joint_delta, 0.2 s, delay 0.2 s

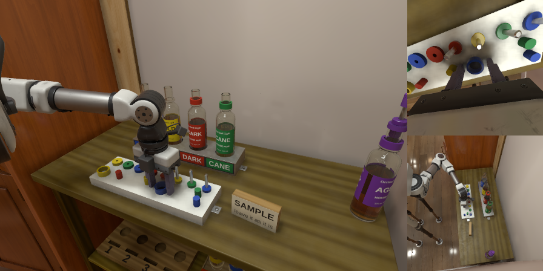R joints -71 84 107 137 107 83 116, 553 8 43, 0 1 -100, -8 -100 -1, 52. Torso joints 648. Base. Camera 176 -319 457, 78 40 -48, 44 -90 -4

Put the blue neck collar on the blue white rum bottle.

R500500500501500500500448 B500500500
